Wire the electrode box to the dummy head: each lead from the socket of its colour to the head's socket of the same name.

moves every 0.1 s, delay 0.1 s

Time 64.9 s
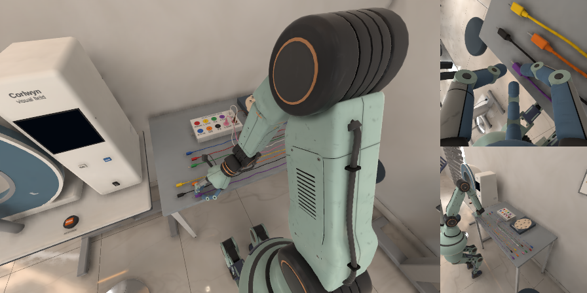C552 R481648307434571474566571526024t500480647i518510646m483510647e533521298 E478552

R497512499
R500510500
R500506500
R500504500
Ri500503501
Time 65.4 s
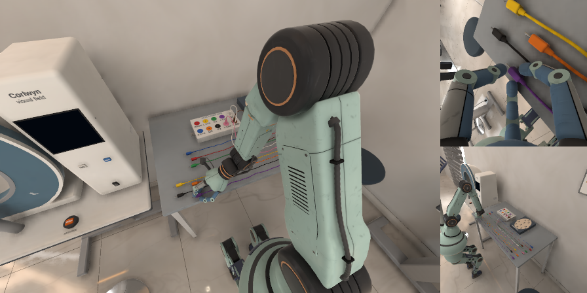C552 R479652307434571474566571526022t500480647i517507645m483506646e530524302 E478552

Ri500505502m499506501
R499502500500499500500
Ri500506502m499507502
Ri500507502m499508502
Rt500505500i496503502m504504502
Ri496501501m504502501
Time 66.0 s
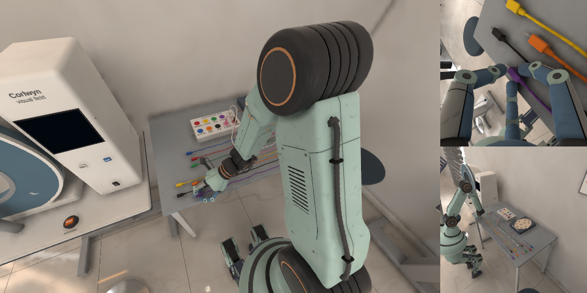C552 R479652307434570473565571526021t500480647i517507646m483506646e530524302 E478552

R499503499t500505500i495500501m504501501
Rt500505500i495500500m505501500
Rt500505500i495500501m504501501
Rt500505500i500503500m500504501
Rt500505500
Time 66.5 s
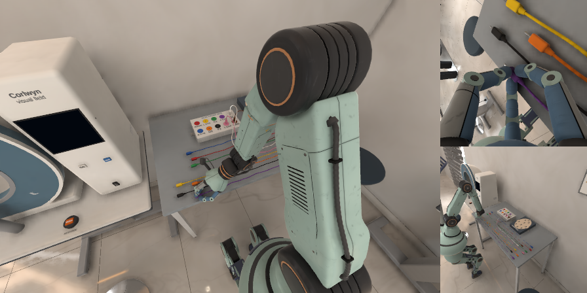C552 R479652307434570473565571526009t500488647i512503647m487504646e530524302 E478552

Rt500503498i494500497m506500498
Rt500508495i486495493m513496494
Rt500512492i479491488m519492489
Rt500514492i479491488m519492489
R500497501
R500493501t500512493
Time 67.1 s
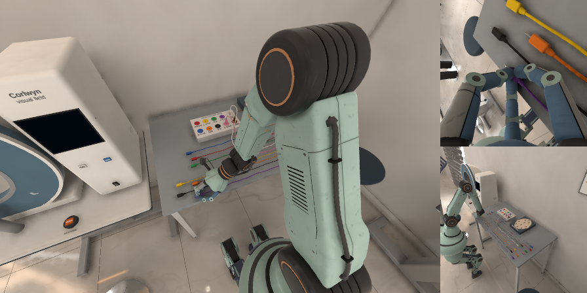C552 R479652307434570473565571526005t500492645i511503646m488503645e530524302 E478552

R500488500
R501485500
R502484501
R503486501
R503488501
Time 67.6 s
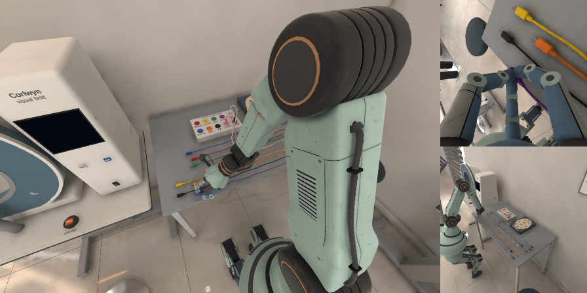C552 R479646307434571473565571527003t500495644i510503646m488503646e532520297 E478552

R502491501
R501495500
hold
hold
hold
R501494504501500499500
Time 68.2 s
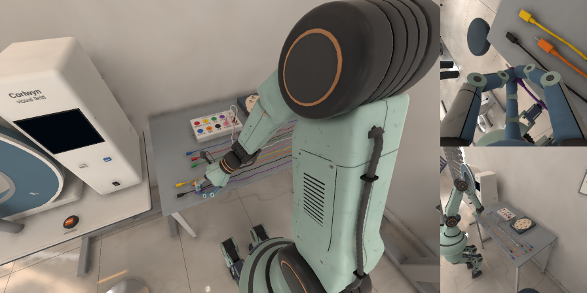C552 R480642307434571473565571527003t500495644i510503646m488503646e534518293 E478552

R501489508501500497500
R502486514502500495500
R503485522504500492500
R504485531506499488500
R505486539507499486500t500508495m520492488
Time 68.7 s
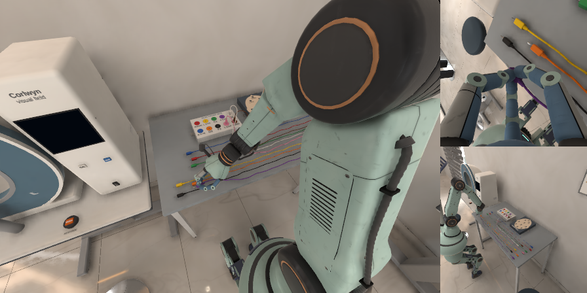C552 R481637313440576476571565529003t500495644i510503646m488503646e536514287 E478552

R505487545508499485500
R505488547508499483500
R506490548508499483500
R506491547509499483500
R506493547509499483500
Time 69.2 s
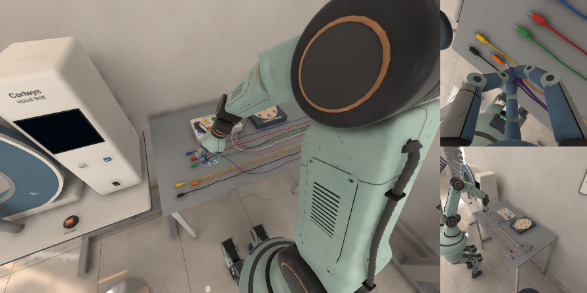C552 R485631338466593486585537538003t500494644i510503646m488503646e535515287 E478552

R506494547508499484500
R506496547508499484500
R507497547508499483500
R507498547509499483500
R507499548509499483500
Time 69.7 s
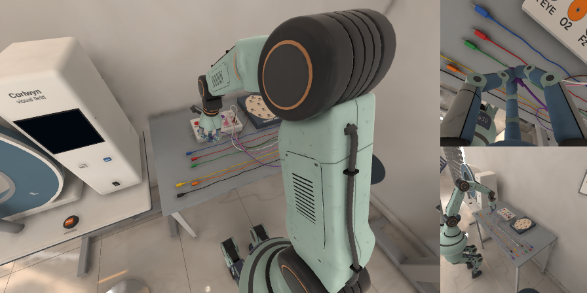C552 R489628361492600500590507543003t500494644i510503646m488503646e528521297 E478552

R507500547508499483500
R507501547508499482500
R507503547508499482500
R508505547508499483500
R508506544508498484500
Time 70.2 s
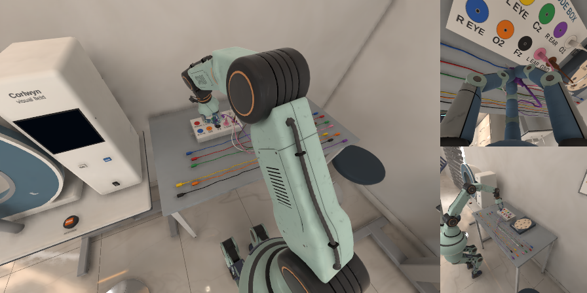C552 R494627391527595516585469543003t500494644i510503646m488503646e518536310 E478552

R507508541508498485500
R506509536507499486500
R507511530505499488500
R506512524504499491500
R506513519503499493500
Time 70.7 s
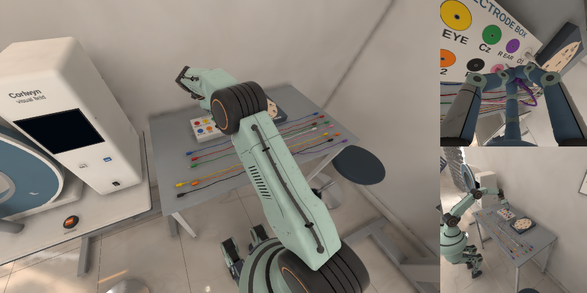C552 R498630412549582528573443539003t500494644i510503646m488503646e511556322 E478552

R504512512502499496500
R503510506
R501506502
Rt500507496i479492487m521493488
hold
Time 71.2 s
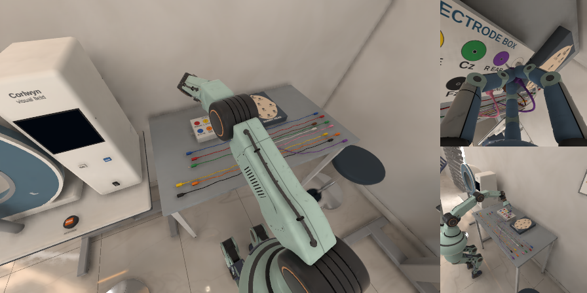C552 R500635418554578531569438537003t500494644i510503646m488503646e509565326 E478552

R500500500
hold
R500503499500500499500
R500506499500500498500
R500507500
R500506500
